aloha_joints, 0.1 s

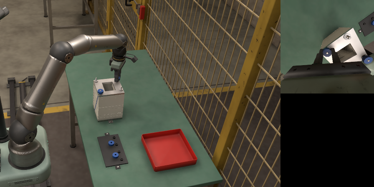R joints -29 30 2 77 -1 73 -116, 537 292 203, 0 0 -100, -54 -84 0, 27. Torso joints 485. Base. Camera 104 -1162 1281, 29 74 -61, 95 -30 10
[-0.512, 0.519, 0.030, 1.350, -0.018, 1.273, -2.028, 0.24, 0.485, 0.000, 0.000, 0.000]

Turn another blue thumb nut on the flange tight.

[-0.563, 0.521, -0.047, 1.351, 0.022, 1.272, -1.626, 0.00, 0.484, 0.000, 0.000, 0.000]
